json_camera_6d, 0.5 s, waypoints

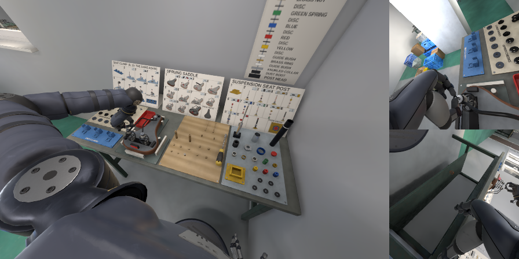R 233 501 552, 52 -41 75, -86 -21 47, 96, tips 15 -12 123, 21 106 124, 4 106 125, -13 107 122, -28 104 102. L -361 -5 686, 0 66 75, 98 -13 12, 0, tips 18 -34 106, 19 -55 108, 6 -45 63, -10 -42 56, -22 -42 51. Head 32 49. Camera 1448, 0 -66 -75
{"right": {"position": [0.233, 0.501, 0.552], "rotation": [0.034, 0.889, 0.456, -0.855, -0.210, 0.474], "gripper": 0.096, "thumb": [0.015, -0.012, 0.123], "index": [0.021, 0.106, 0.124], "middle": [0.004, 0.106, 0.125], "ring": [-0.013, 0.107, 0.122], "little": [-0.028, 0.104, 0.102]}, "left": {"position": [-0.361, -0.005, 0.686], "rotation": [-0.177, -0.740, 0.649, 0.984, -0.134, 0.115], "gripper": 0.000, "thumb": [0.018, -0.034, 0.106], "index": [0.019, -0.055, 0.108], "middle": [0.006, -0.045, 0.063], "ring": [-0.010, -0.042, 0.056], "little": [-0.022, -0.042, 0.051]}, "head": [0.551, 0.849]}

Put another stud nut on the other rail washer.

{"right": {"position": [0.233, 0.501, 0.553], "rotation": [0.034, 0.889, 0.456, -0.855, -0.210, 0.474], "gripper": 0.096, "thumb": [0.015, -0.012, 0.123], "index": [0.021, 0.106, 0.124], "middle": [0.004, 0.106, 0.125], "ring": [-0.013, 0.107, 0.122], "little": [-0.028, 0.104, 0.102]}, "left": {"position": [-0.363, 0.000, 0.694], "rotation": [-0.163, -0.742, 0.651, 0.987, -0.124, 0.106], "gripper": 0.000, "thumb": [0.018, -0.039, 0.104], "index": [0.020, -0.050, 0.106], "middle": [0.006, -0.045, 0.063], "ring": [-0.010, -0.042, 0.056], "little": [-0.021, -0.042, 0.050]}, "head": [0.551, 0.850]}
